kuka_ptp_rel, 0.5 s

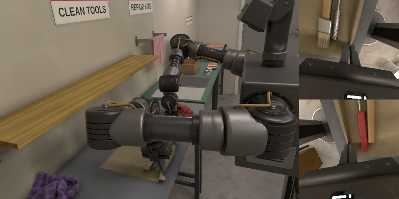R joints 106 15 -125 119 -48 6 -81, 406 -102 33, -13 13 -98, 99 1 -13, 2. L joints 93 19 -104 117 -68 2 -82, 404 89 33, -13 -14 -98, -99 -2 13, 6. Torso joints 734. Base. Camera 128 759 637, 38 -84 -38, -92 -38 -8

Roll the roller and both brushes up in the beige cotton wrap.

R: PTP_REL {A1 -0.89, A2 1.06, A3 0.40, A4 -9.24, A5 0.09, A6 14.66, A7 -5.90}
R: GRIP(0.0)
L: PTP_REL {A1 -0.29, A2 0.78, A3 0.84, A4 -9.90, A5 -0.04, A6 13.30, A7 -7.99}
L: GRIP(0.0)
